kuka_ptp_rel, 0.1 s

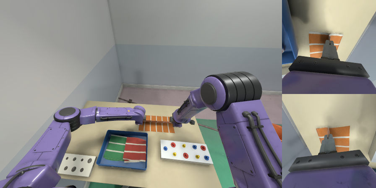R joints 126 -9 -1 109 6 4 -88, 520 -229 870, 35 -6 -93, -93 4 -35, 2. L joints 77 24 78 95 -102 -80 12, 524 31 868, 35 -3 -94, 94 -2 35, 2. Torso joints 816. Base. Head 3 44. Camera 132 4 1535, 72 4 -70, 5 -100 0

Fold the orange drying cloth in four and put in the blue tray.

R: PTP_REL {A1 -0.96, A2 -0.08, A3 0.08, A4 0.69, A5 -0.54, A6 1.89, A7 -0.23}
R: GRIP(0.0)
L: PTP_REL {A1 -0.56, A2 0.06, A3 -0.89, A4 0.69, A5 -1.33, A6 0.42, A7 1.18}
L: GRIP(0.0)
